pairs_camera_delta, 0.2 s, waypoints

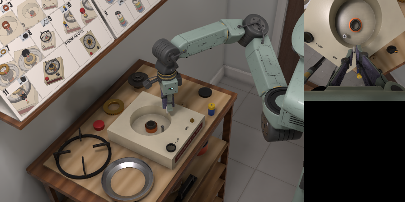R 62 17 1481, 7 72 70, -23 -67 71, 8. Base. Camera 1172, -7 -72 -69

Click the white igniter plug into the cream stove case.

position x=-15 y=+29 z=-16 rotation rx=-0.4 ry=-0.2 rz=+0.2 grip=-8 | base forward=+0 left=+0 turn_left=+0.0
